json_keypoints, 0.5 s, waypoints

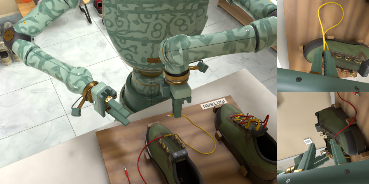R 479 -113 146, 68 73 -8, -9 -3 -100, 34. L 470 42 157, 21 8 -97, 96 18 22, 6. Base. Camera 1004 -92 862, -66 2 -75, 3 100 1
{"right": {"points": [397.5, -200.5, 155.5, 481.9, -112.7, 172.4, 476.9, -114.0, 118.9]}, "left": {"points": [445.3, 32.7, 274.4, 482.9, 44.5, 160.3, 457.9, 39.7, 154.5]}, "base": [0.0, 0.0, 0.000]}

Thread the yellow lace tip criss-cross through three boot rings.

{"right": {"points": [397.2, -200.6, 155.4, 481.5, -112.7, 172.4, 476.5, -114.1, 118.8]}, "left": {"points": [483.9, -18.7, 290.8, 513.3, 7.7, 177.0, 497.5, -3.5, 172.1]}}
